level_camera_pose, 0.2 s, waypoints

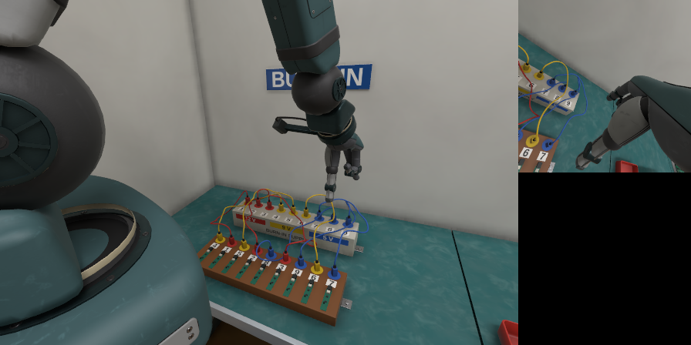R 163 243 478, 6 100 -2, 69 -2 72, 71, tips 15 -12 123, 16 106 124, 6 43 74. Base. Camera 508, -2 39 92, 100 6 0
R541561369506600498569498572071t500500500i500500500m500500500 B500500500

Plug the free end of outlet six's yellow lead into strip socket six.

R546559369501600500577499564072t500499499i499499501m500500499
